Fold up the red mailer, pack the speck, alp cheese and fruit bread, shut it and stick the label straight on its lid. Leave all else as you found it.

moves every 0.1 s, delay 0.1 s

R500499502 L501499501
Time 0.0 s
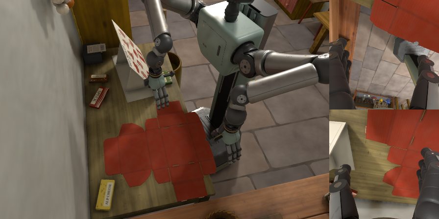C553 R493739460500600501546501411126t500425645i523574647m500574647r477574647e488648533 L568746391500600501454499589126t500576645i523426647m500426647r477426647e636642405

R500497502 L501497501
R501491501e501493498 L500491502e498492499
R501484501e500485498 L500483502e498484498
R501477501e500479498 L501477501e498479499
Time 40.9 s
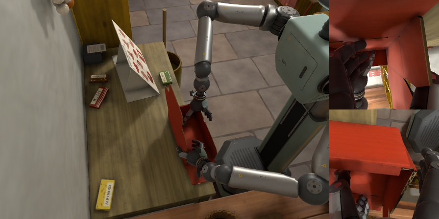C553 R546777447498598480592510539126t500424645i523574646m500574646r477574647e554666524 L531770403468554578405483473062t500542645i523460645m500462646r477462646e623700325

R503515500
R504515501
hold
Rt500506503
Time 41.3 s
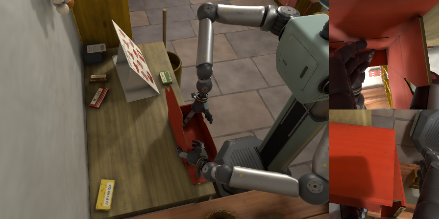C553 R548779447493597478591515538126t500419642i523574646m500574646r477574647e554668525 L531770403467554578405483472063t500543645i523461645m500462646r477462646e622700326

Rt500508503
R499509501503500495500t500509504
R500511501t500510504 L503510496497498501500t500498500
R501513501t500510505 L505502496497495501500t500499500i500497501m500497500r500497500
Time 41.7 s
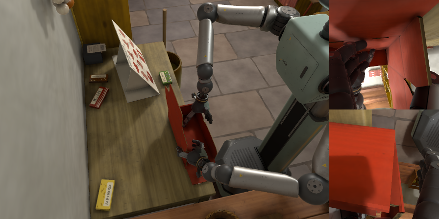C553 R547779447492597477591516538126t500420642i523574646m500574646r477574647e554669525 L532770403466554577406483471063t500543645i523462646m500462646r477462646e623700325

R502514502t500511505 L505494492496496498500t500501500i500495501m500495500r500495500
R502514502t500512506 L503489486495501492500t500501500m500495500r500495500
Rt500514506 L502488479495504489500
L504493473496504488500
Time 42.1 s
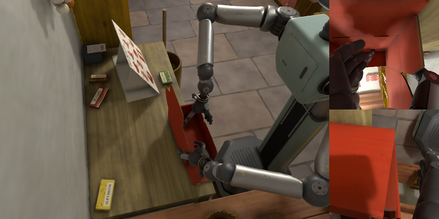C553 R547780447491597477591518537126t500420643i523574646m500574646r477574647e554669526 L533766397473562574404491472069t500545645i523457646m500458646r477458646e622695324

Rt500515506 L511498478497505489500
Rt500516507 L519499491499507490500
Rt500516507 L521499506500507492500
Rt500517507 L519499516500506494500
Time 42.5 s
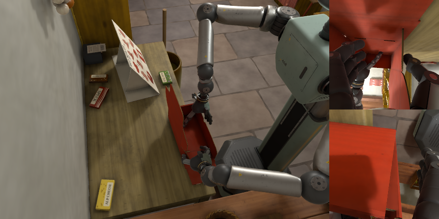C553 R547780447490597476591518537126t500421643i523574646m500574646r477574647e554669526 L541765393490567574402505482072t500547645i523457646m500457646r477457646e619690324

Rt500517507 L515499523500504496500
Rt500518507 L508501527500500500500
Rt500518507 L502503529499496504500
R503515502t500519507 L498504528499493506500t500497499
